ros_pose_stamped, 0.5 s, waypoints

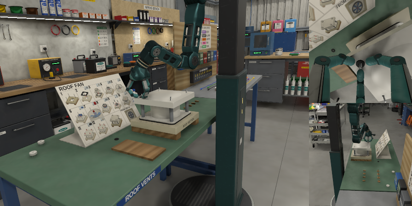R 237 338 970, 0 0 -100, -89 -46 0, 30, tips 0 -24 136, 20 11 136, -20 12 136. Base. Camera -395 1247 1233, 51 -82 -26, -86 -51 -6
pose: {position: {x: 0.2372, y: 0.3376, z: 0.9700}, orientation: {x: -0.855, y: 0.519, z: 0.000, w: 0.000}}
gripper: {position: 0.0298}
thumb: {thumb_x: 0.0000, thumb_y: -0.0236, thumb_z: 0.1359}
index: {index_x: 0.0197, index_y: 0.0114, index_z: 0.1363}
middle: {middle_x: -0.0201, middle_y: 0.0116, middle_z: 0.1361}
base: {forward: 0.0000, left: 0.0000, turn_left: 0.000}

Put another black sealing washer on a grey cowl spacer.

pose: {position: {x: 0.2448, y: 0.3365, z: 0.9962}, orientation: {x: -0.841, y: 0.539, z: 0.006, w: 0.050}}
gripper: {position: 0.0340}
thumb: {thumb_x: 0.0000, thumb_y: -0.0256, thumb_z: 0.1359}
index: {index_x: 0.0217, index_y: 0.0124, index_z: 0.1363}
middle: {middle_x: -0.0221, middle_y: 0.0126, middle_z: 0.1361}
